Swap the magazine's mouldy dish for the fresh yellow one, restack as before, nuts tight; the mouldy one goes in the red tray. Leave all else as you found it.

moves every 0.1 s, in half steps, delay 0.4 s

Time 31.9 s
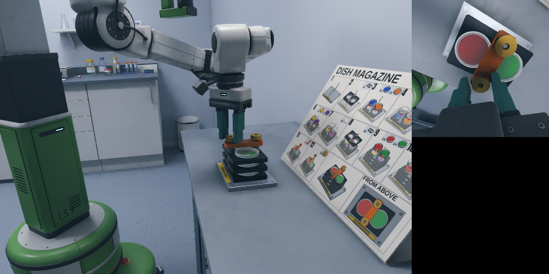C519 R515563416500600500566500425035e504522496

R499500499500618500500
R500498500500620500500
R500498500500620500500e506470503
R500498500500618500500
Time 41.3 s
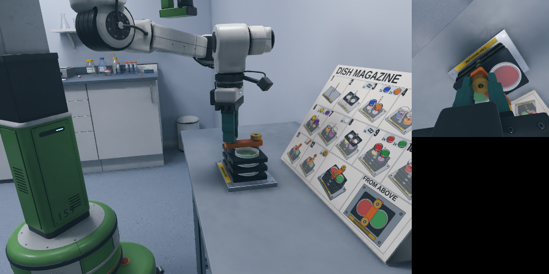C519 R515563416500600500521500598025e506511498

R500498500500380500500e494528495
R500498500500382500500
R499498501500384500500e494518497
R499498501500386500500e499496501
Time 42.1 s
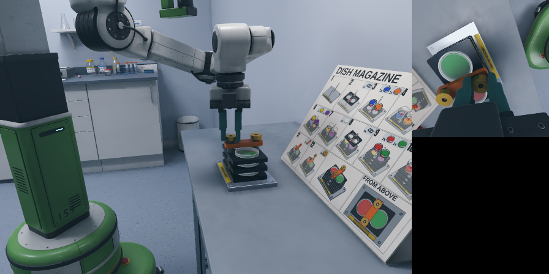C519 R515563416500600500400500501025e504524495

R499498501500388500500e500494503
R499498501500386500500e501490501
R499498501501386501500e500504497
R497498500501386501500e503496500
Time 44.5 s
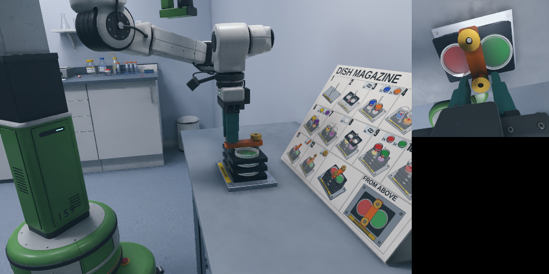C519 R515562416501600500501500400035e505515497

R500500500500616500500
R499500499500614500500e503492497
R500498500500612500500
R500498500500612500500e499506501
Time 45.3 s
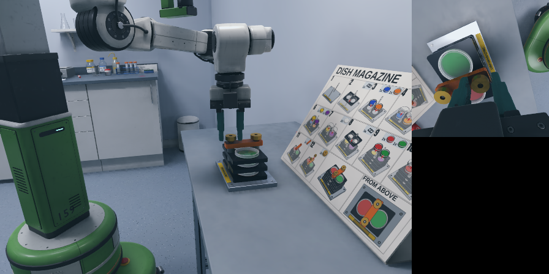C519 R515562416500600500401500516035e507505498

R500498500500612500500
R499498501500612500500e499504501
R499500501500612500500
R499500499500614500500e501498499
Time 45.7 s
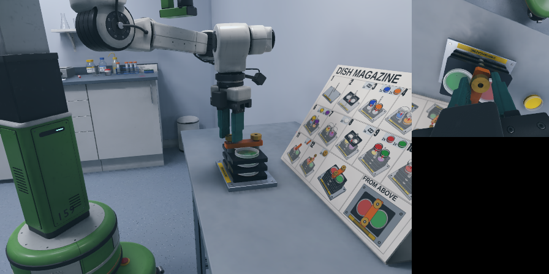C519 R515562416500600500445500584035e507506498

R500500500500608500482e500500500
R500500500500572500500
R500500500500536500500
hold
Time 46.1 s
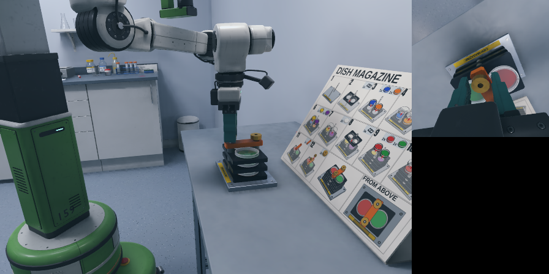C519 R515562416500600500526500597035e507506498

hold
hold
hold
R500498500500450500500
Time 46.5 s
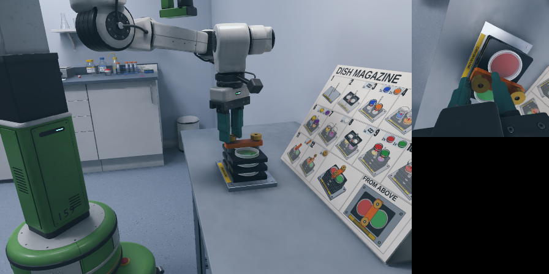C519 R515562416500600500573500568032e507506498

R500498500500402500500
R500498500500384500500
R500498500500382500500
R500498500500380500500
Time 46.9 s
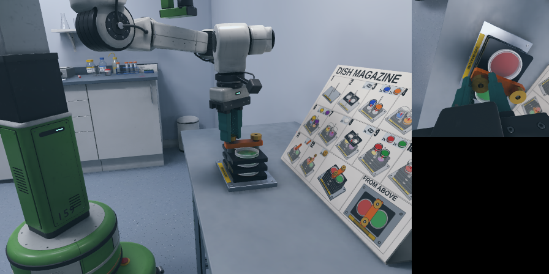C519 R515562416500600500571500571026e507506498

R500498500500380500500
R500498500500380500500e494522497
R500498500501380499500
R500498500501380499500
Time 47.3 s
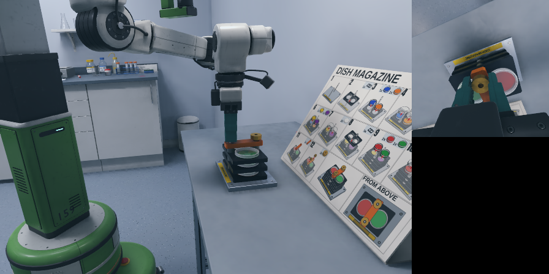C519 R515562416500600500492500600026e506511497

R500498500500382500500
R500498500500384500500
R500498500500384500500e498512496
R500498500500386500500e502492504
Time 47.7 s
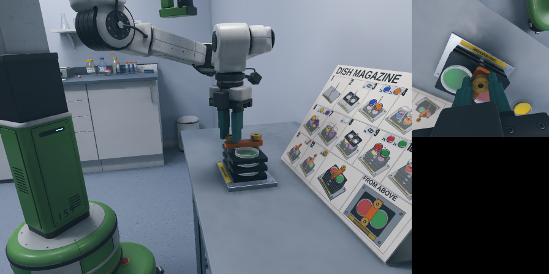C519 R515562416500600500417500556026e505517497

R499498501500386500500
R499498501500386500500e499504499
R499498501500386500500e501492501
R499498501500388500500
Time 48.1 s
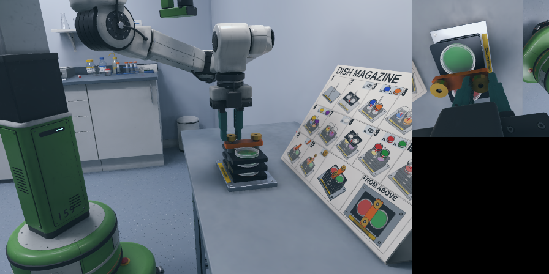C519 R515562416500600500404500473026e504523495

R499498501500388500500e501494499
R500498500500386500500e503490503
R500498500500386500500e500504497
R500498500500386500500e503494500
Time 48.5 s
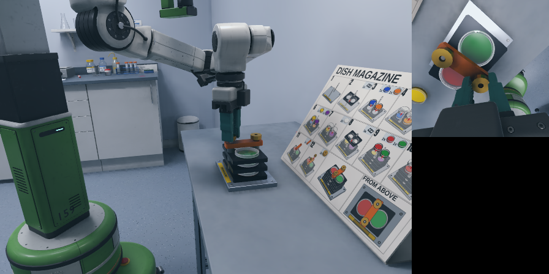C519 R515562416500600500456500410026e504523496

R500498500500386500500e501496501
R500498500500386500500
R500498500500384500500e493530490
R499498499500404500515
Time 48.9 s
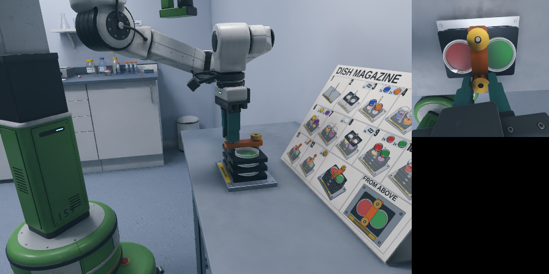C519 R515562416500600500538500408026e504523495

R499498499500448500509
hold
hold
hold
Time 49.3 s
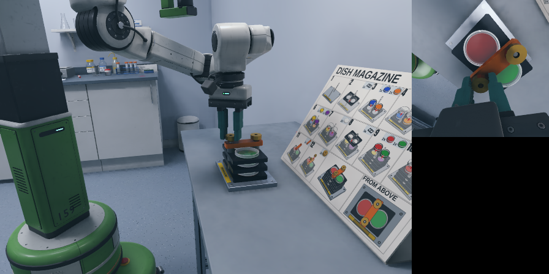C519 R515562416500600500594500467026e503526494

hold
hold
hold
R500500500500522500500e508466512
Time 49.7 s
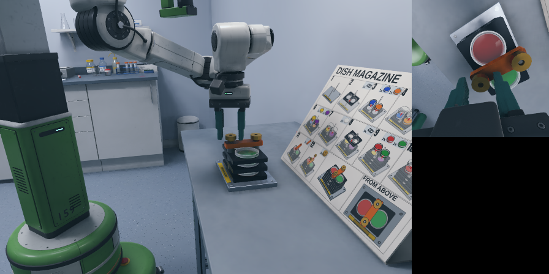C519 R515562416500600500598500480041e503528494

R500500500500564500500e522402526
R501498501500596500500e525378526
R499498501500608500500e513418515
R500498500499610501500
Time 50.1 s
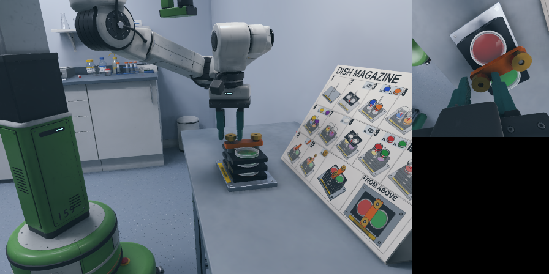C519 R515562416500600500598500478035e503528494

R500500500499610501500e502474504
R500500500500612500500e501490501
R500498500500612500500
R500498500500610500500e499504501
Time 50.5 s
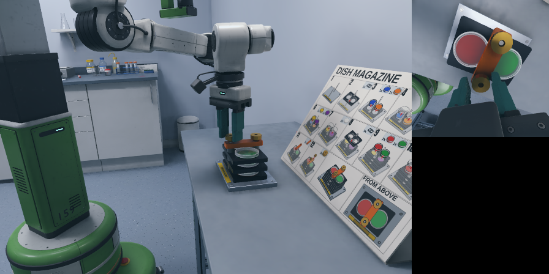C519 R515562416500600500560500420035e507509498

R499500501500610500500
R499500499500610500500e500504500
R500500500500610500500
R500498500500610500500
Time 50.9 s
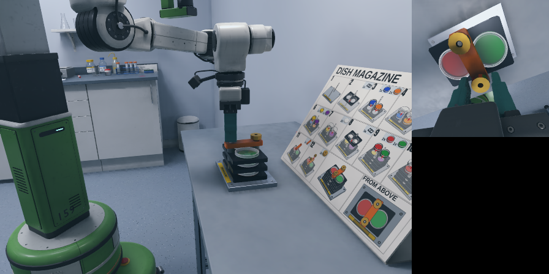C519 R515562416500600500482500402035e507506498

R500498500500610500500e500502500
R500500500500610500500
R500500500500610500500e500504500
R500498500500612500500
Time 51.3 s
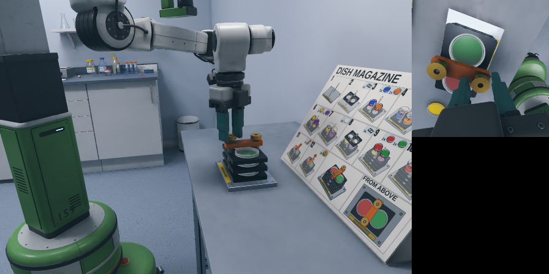C519 R515562416500600500416500446035e507506498

R500500500500612500500e500504500
R500500500500610500500
R499500499499610499500e497504503
R500498500499610499500
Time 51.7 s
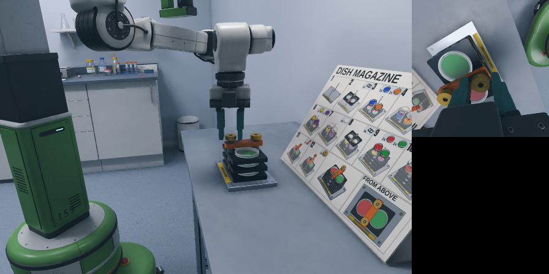C519 R515562416500600500403500525035e507506498

R499498501500610500500e499502501
R500500500500590500481
R500500500500546500500e499506501
hold
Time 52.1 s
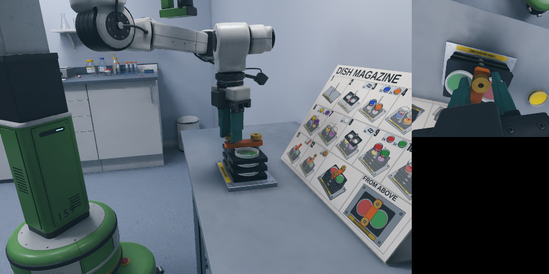C519 R515562416500600500453500588035e507506498

R500500500500502500500
hold
hold
R500500500500478500500
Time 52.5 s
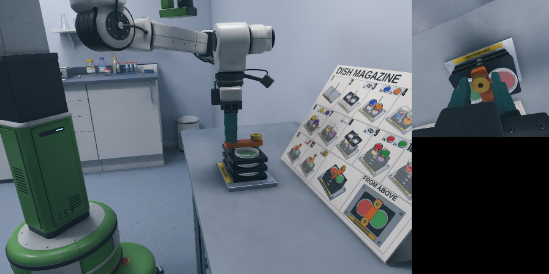C519 R515562416500600500503500600032e507506498

R500500500500436500500
R500500500500402500500
R500500500500390500500
R500500500500390500500
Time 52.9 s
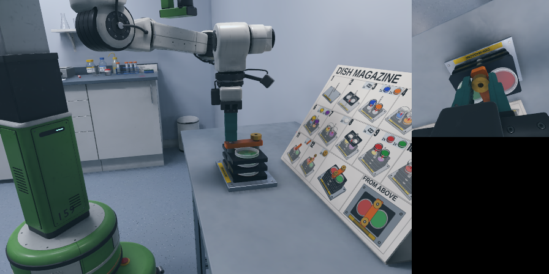C519 R515562416500600500501500600027e507506498

R500500500500390500500e497518497
R500500500500390500500e503486500
R500500500500390500500e503482503
R500500500500390500500
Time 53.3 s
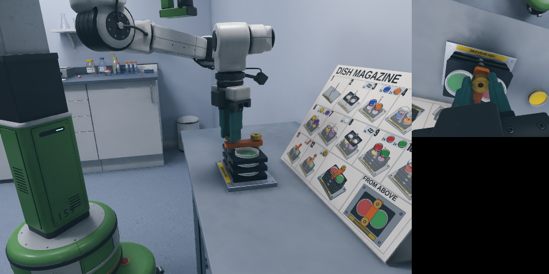C519 R515562416500600500436500577027e506511498

R500500500500388500500e499512499
R500500500500388500500e503490500
R500500500500390500500
R500500500500390500500e499508499
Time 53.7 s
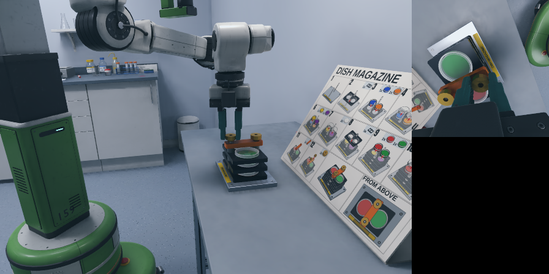C519 R515562416500600500400500506027e506511498

R500500500500390500500e499508499
R500500500500390500500e501488501
R500500500500388500500
R500500500500388500500e499512499
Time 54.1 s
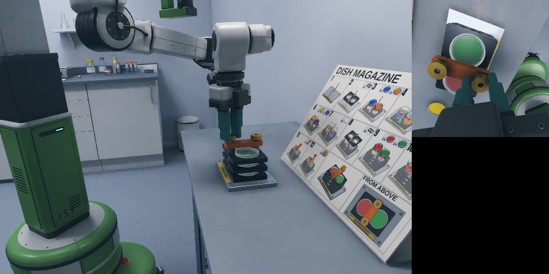C519 R515562416500600500428500430027e506512497

R500500500500390500500e501496501
R500500500500390500500e503484503
R500500500500390500500
R500500500500390500500e496518499
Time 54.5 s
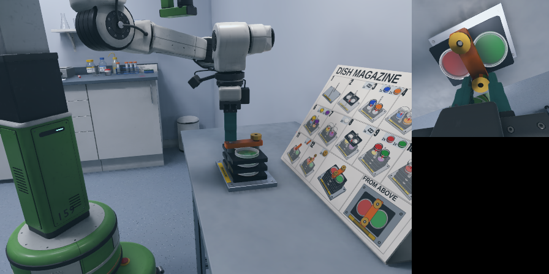C519 R515562416500600500503500400027e506512497

R500500500500388500500
R500498500500410500500
R500494500500454500500
R499492501
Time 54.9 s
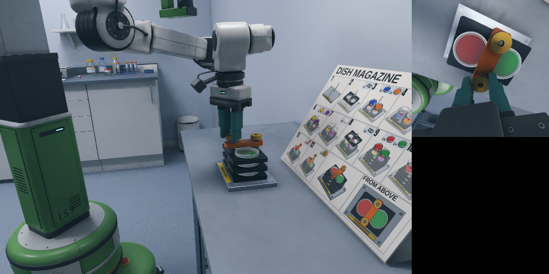C519 R515562416500600500575500434027e506512497

hold
R500498500500500500500
hold
hold
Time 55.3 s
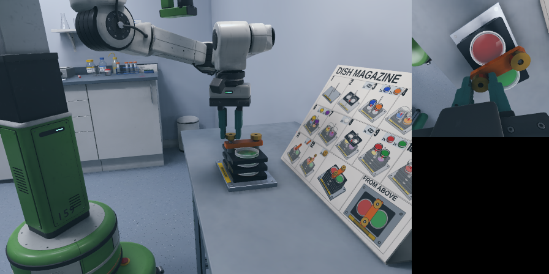C519 R515561416500600500598500480027e505516497

R500478497500504500500e511462502
R498460493500512500500e520434502
R495466482500540500500e525446488
R492484468500568500500e529478475
R488504457500592500500e534494460
R485518451500608500500e536496452
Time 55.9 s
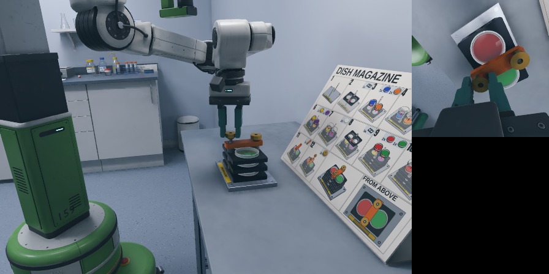C519 R515559416500600500598500479027e506513497

R485526448500614500500e536498449
R485532448499614501500e532506448
R486536447499614501500e530506449
R488540448499616499500
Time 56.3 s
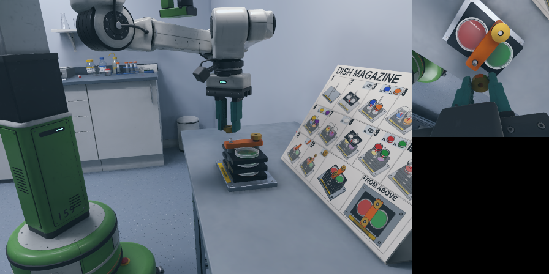C519 R513555410500600500578500437027e513505491

R486544450499616499500
R485548448500614500500
R485554448500612500500
R487556452500606500500
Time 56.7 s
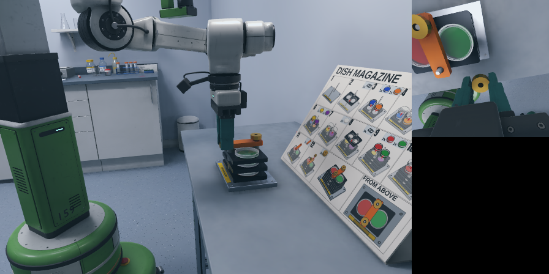C519 R510562398500600500504500400027e520506480

R490556464500580500500
R493550478499550499500
R495530490499526499500
R500508497
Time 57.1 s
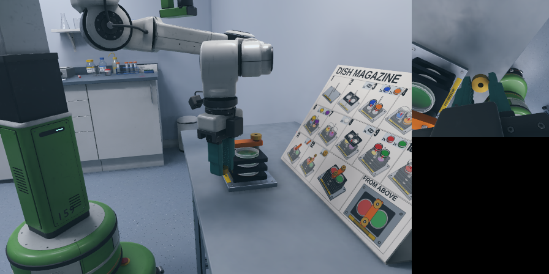C519 R507573387500600500427500432027e525509467

hold
hold
hold
hold
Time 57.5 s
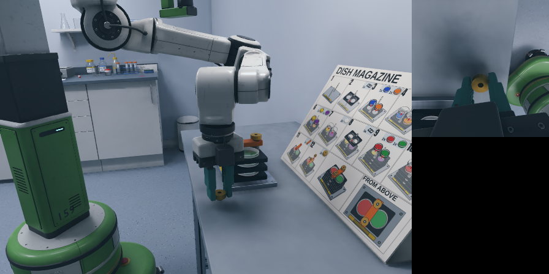C519 R506583381500600500405500468027e527513461

R500508500
R500516500
R500516500
R499510501500500500517
R499506501
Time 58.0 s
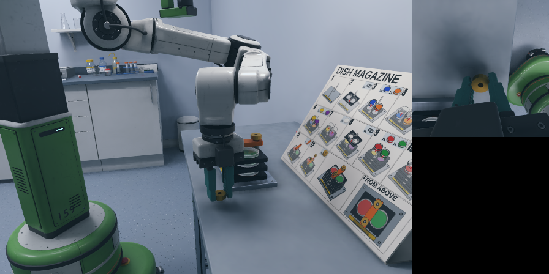C519 R506583381500600500405500469027e527513461

hold
hold
hold
R499500499
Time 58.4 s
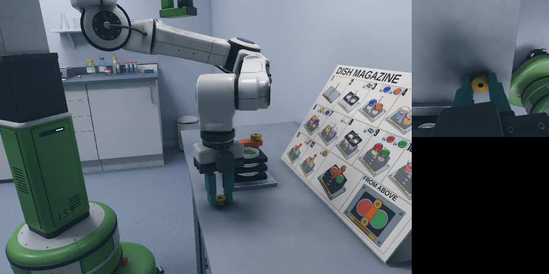C519 R506586382500600500405500469027e526515461

hold
hold
hold
R503476503500506500500
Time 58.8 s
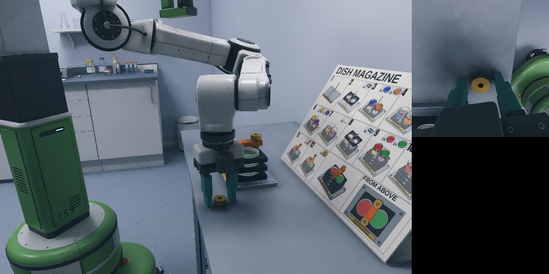C519 R506587382500600500405500469044e526515461

R506452508500518500500
R517436526500550500500
R527432541500582500500e492448547
R533438547500596500500e483470560
R533448547500598500500e476496559
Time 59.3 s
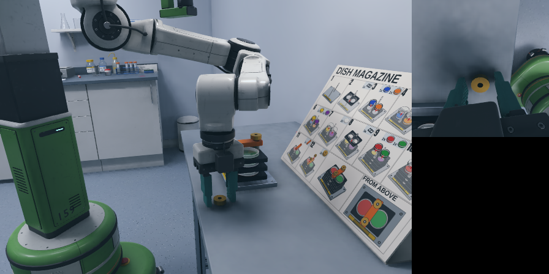C519 R506585382500600500405500470044e526514461

R533454547501598501500e476498559
R532458548501598501500e474500552
R533462547500598500500e472502551
R532464545500598500500e474506544
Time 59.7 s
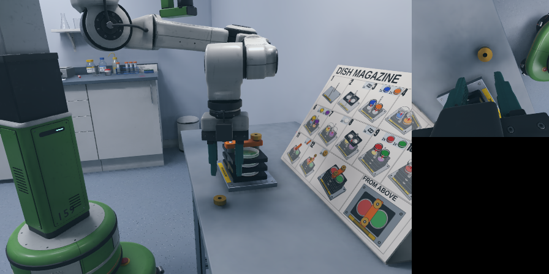C519 R511571389500600500402500522044e525505470

R533466547500600500500e474500544
R532468548500600500500e473496541
R532470548501598499500e473502538
R533476547501598499500e475504534
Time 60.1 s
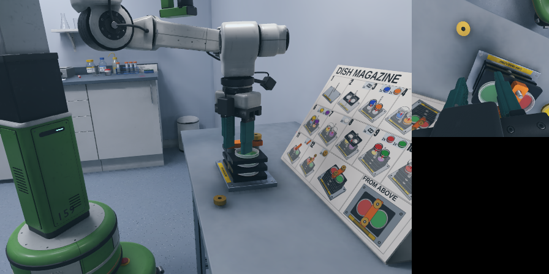C519 R518562399500600500442500581044e519505482

R532482545500596500500e475498534
R526492537500578500500e480496525
R517502526500554500500
R509506514500530500500
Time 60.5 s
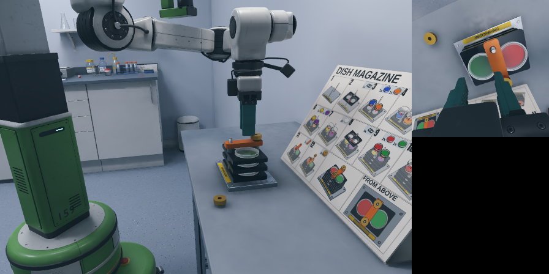C519 R525555410500600500511500599044e513505491

R503504506500512500500
hold
hold
R500510500
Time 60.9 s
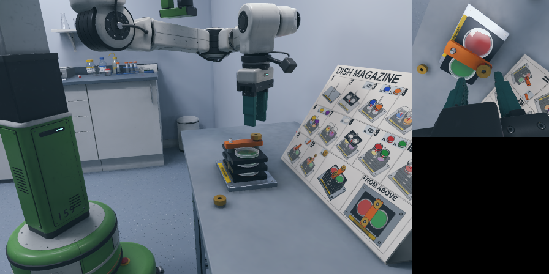C519 R531553418500600500564500577044e509505496

R500522500
R500530500
R499534499
R500530500
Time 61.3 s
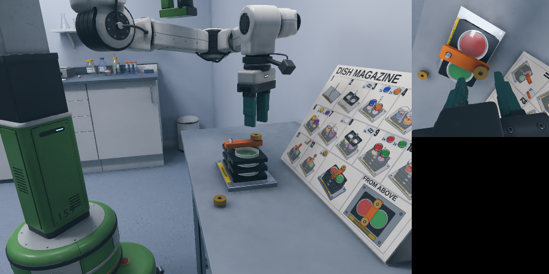C519 R531554418500600500568500574044e508505497

R500522500500500500473
R500512500
R500506500
hold
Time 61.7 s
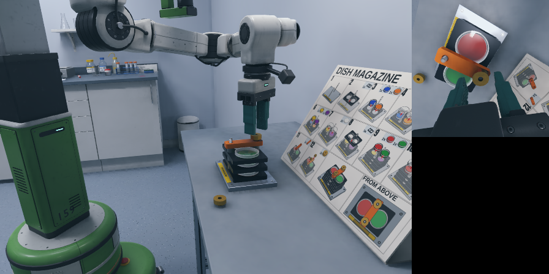C519 R531560418500600500568500574044e507509497

hold
hold
hold
hold
